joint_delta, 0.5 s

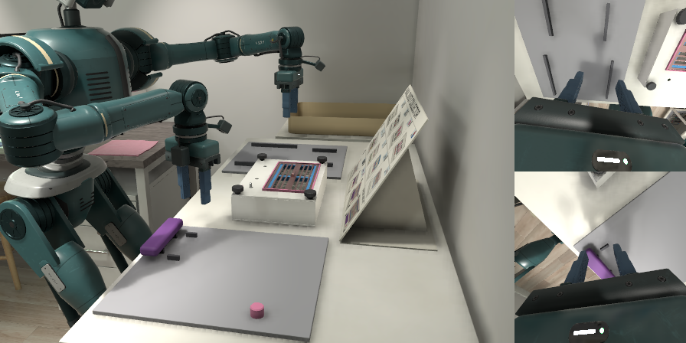R joints 76 46 -78 112 -98 95 -8, 421 -178 93, 1 1 -100, 95 -30 0, 47. L joints 93 58 -85 91 -88 98 -150, 490 338 172, 0 0 -100, -5 -100 0, 60. Torso joints 352. Base. Camera 850 -1033 462, -31 90 -32, 95 32 -2

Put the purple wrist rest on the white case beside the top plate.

R462638490581484454257500 L500500500501500500501500 B500500500
